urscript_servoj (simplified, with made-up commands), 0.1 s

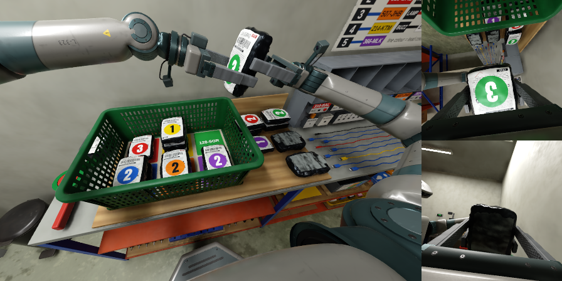R joints 59 78 -52 116 15 47 -94, 501 -247 480, 12 94 33, 99 -12 0, 128. L joints 109 17 -91 102 -42 23 -32, 501 -245 440, -11 -94 -33, 99 -12 0, 120. Torso joints 627. Base. Head -18 46. Camera 132 -28 593, 66 -22 -72, -31 -95 0
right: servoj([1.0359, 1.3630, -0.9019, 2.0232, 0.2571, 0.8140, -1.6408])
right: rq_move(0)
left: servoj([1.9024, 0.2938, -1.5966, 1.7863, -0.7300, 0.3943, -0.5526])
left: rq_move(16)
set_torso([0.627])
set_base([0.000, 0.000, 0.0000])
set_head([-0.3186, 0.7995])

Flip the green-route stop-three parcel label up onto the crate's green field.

right: servoj([1.0120, 1.3885, -0.9000, 2.0031, 0.2707, 0.8620, -1.6579])
left: servoj([1.9041, 0.3102, -1.5911, 1.7847, -0.7151, 0.4213, -0.5452])
left: rq_move(36)
set_base([0.000, 0.000, 0.0002])
set_head([-0.3162, 0.8000])
